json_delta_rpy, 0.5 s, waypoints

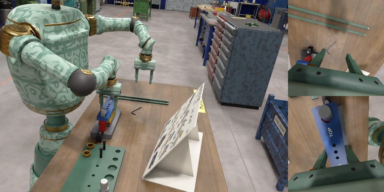R 299 15 99, 0 0 -100, -97 -25 0, 54. L 382 269 164, 1 -1 -100, 97 25 0, 66. Base. Camera 786 -957 663, -28 87 -42, 94 34 9

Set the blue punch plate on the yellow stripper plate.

{"right": {"position": {"x": 0.1, "y": 0.1, "z": 3.8}, "rotation": {"roll": -0.4, "pitch": -0.2, "yaw": -0.1}, "grip": 0.40}, "left": {"position": {"x": 0.3, "y": 0.0, "z": -0.1}}}
